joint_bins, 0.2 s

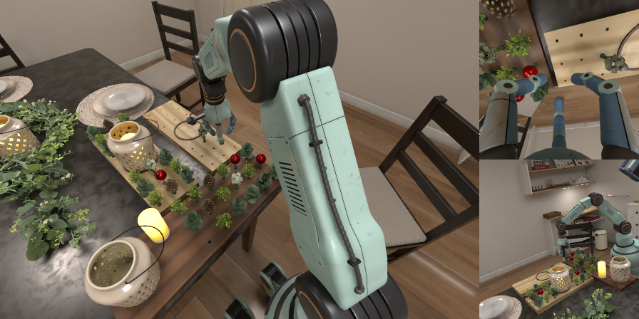R joints 17 25 89 -1 55 21, 494 -168 147, -1 -6 -100, 80 -60 3, 45, tips 0 -31 146, 26 15 146, -26 15 146. Torso joints 191. Base. Head -42 50. Camera 34 158 676, 48 -43 -76, -67 -74 0

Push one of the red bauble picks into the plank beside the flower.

132 113 157 127 114 144 81 128 128 128 128 128 128 128 128 128 128 128 128 128 128 128
